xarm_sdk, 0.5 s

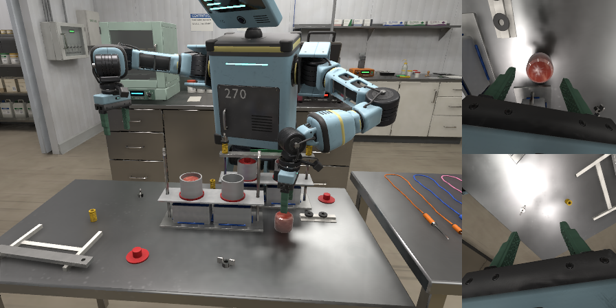R 478 -341 305, 0 1 -100, 98 -18 0, 71. L 411 241 100, -1 0 -100, 100 0 -1, 79. Base. Camera 1275 376 587, -88 -33 -35, -35 94 0
right.set_servo_cartesian([478.3, -340.8, 305.3, -180.0, -0.4, 79.9])
right.set_gripper_position(552)
left.set_servo_cartesian([411.3, 240.9, 99.5, -179.6, 0.2, 90.0])
left.set_gripper_position(611)
base.move(0.0, 0.0, 0.0)

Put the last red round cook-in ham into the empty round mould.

right.set_servo_cartesian([478.9, -340.7, 306.0, -180.0, -0.2, 79.9])
left.set_servo_cartesian([414.0, 235.3, 87.5, -179.9, 0.3, 90.0])
